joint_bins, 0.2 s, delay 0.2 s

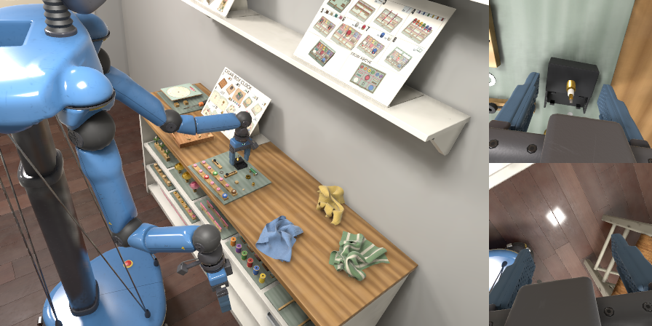R joints 45 5 119 0 -109 -45, 372 -506 909, 19 -18 -97, -2 -98 18, 94. L joints -2 39 55 0 -94 107, 655 193 838, 0 0 -100, 97 25 0, 72. Torso joints 673. Base. Camera 169 -1052 1862, 30 73 -61, 95 -31 10

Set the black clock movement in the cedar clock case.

128 128 128 128 128 128 255 128 128 127 128 129 128 87 128 128 128 128
